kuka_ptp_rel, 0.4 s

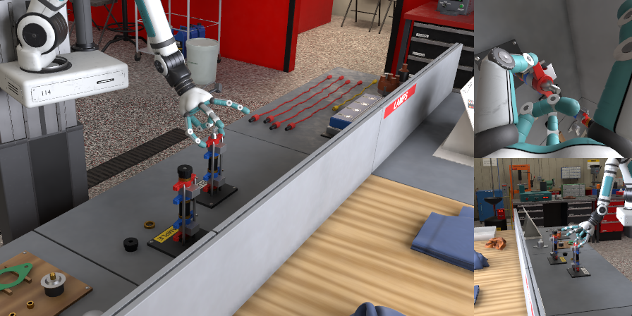R joints -48 27 134 49 -27 50, 463 311 1023, 64 19 -74, 49 -85 21, 126, tips 0 -49 146, 108 -35 132, 67 93 132, -30 40 148, 20 6 93. Torso joints 812. Camera 1576 -612 1670, -66 60 -44, 65 75 5

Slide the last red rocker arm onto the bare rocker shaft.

PTP_REL {A1 0.05, A2 0.11, A3 -0.07, A4 -0.14, A5 -0.01, A6 0.10}
GRIP(148.9)
SET_thumb({thumb_x 0.0, thumb_y -16.6, thumb_z 2.5})
SET_ring({ring_x -7.4, ring_y 16.4, ring_z 1.9})
